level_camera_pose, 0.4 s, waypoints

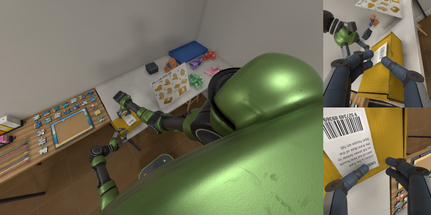R -328 847 414, -42 86 -27, -71 -50 -49, 31, tips 0 -25 146, 12 24 147, -12 24 146. L -287 818 269, 36 19 91, 47 81 -35, 14, tips 0 16 145, 12 -15 146, -12 -15 147. Base. Camera 948, 0 86 50, 100 0 0
R418712354458586473429450451031t500500500i500500500m500500500 L428704317536519591547581465014t500500500i500500500m500500500 B500500500

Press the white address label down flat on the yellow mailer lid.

R423714348459587472429450451047t500485503 L416701305536519591547581465014i500501500
